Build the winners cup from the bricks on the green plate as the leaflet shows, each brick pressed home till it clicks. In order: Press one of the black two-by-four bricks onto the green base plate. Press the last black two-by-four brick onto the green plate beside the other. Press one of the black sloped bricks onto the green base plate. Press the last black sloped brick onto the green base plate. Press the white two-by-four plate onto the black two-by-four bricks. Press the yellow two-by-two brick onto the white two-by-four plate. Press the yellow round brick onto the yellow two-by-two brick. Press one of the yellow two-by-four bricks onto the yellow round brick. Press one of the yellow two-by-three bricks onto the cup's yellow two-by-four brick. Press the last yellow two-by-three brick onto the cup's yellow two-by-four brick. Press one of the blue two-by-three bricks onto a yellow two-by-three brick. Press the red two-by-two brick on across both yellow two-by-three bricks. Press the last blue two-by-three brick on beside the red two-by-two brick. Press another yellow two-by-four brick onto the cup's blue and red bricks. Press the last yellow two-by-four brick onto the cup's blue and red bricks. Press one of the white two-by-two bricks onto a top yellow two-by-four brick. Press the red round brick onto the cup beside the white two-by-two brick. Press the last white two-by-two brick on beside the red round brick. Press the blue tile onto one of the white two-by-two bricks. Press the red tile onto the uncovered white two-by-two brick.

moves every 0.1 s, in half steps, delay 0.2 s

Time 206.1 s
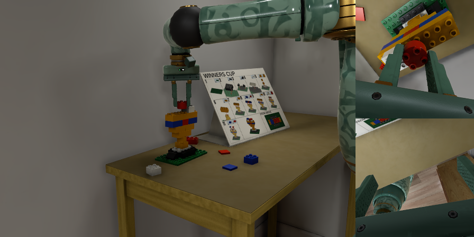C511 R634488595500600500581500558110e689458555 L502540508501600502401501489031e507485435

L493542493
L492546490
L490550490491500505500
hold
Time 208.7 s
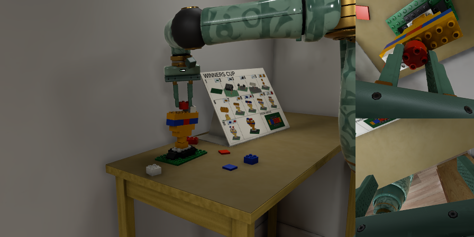C511 R635488594500600500581500558110e689458555 L504540509503600503401503490031e507485436

hold
L500508498
L501510496
hold
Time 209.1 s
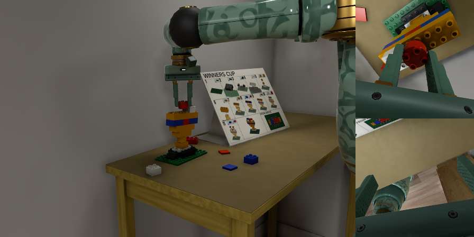C511 R633488595500600500581500558110e689458555 L503540509501600501401501489031e507484437

hold
L498510498497500506500
L498512500495500507500
L498514500495500507500
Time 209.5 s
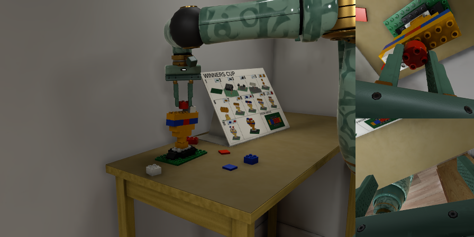C511 R634488595500600500581500558110e689457555 L503540509501600501401501489031e507484437

L498516500
L496522497497500504500
L496526497
L495528495
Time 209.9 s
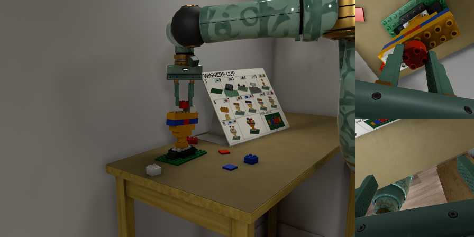C511 R634488595500600500581500558110e689458555 L504540510497600499401497489031e508484438

L493532495
L491536492493500503500
L492540490
L490544490
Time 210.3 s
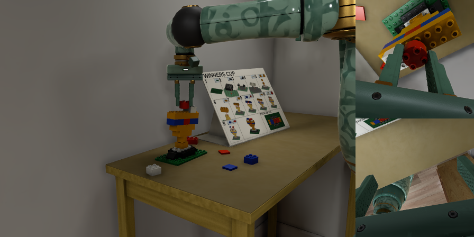C511 R634488595500600500581500558110e689458555 L504540510498600501401498489031e508484438

L488548488
L486552487491500505500
L486556487
L486556487489500506500
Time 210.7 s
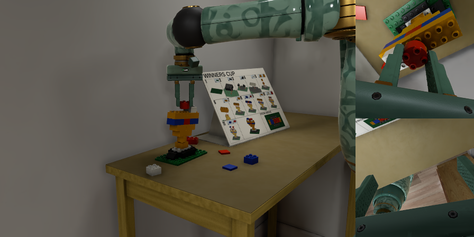C511 R635488594500600500581500558110e689458555 L504540510499600501401499489031e508485438

hold
L484556485
hold
L484552485
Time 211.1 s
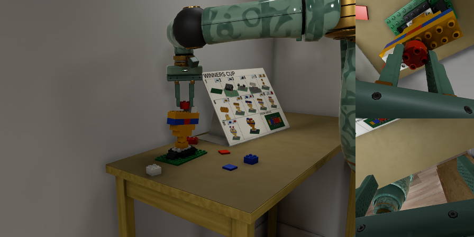C511 R635488594500600500581500558110e689458555 L504540510500600501401500490031e508485438

L490532490490500508500
L493512495
L488512486493504507500
L482518476497506506500
L484522477497504504500
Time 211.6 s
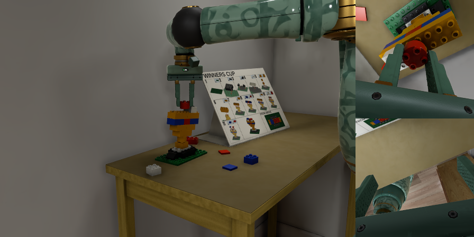C511 R634488595500600500581500558110e689458555 L504540510498600499401498490031e508484439

L488526486
L491528494
L493532495
L492536490
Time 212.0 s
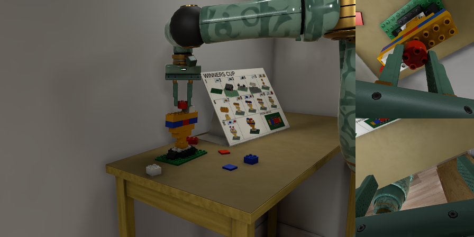C511 R634487594500600500581500558110e689457555 L503539508497600500400497492031e507484436

L492540488
L490544488
L490550488491500505500
L488554486489500504500
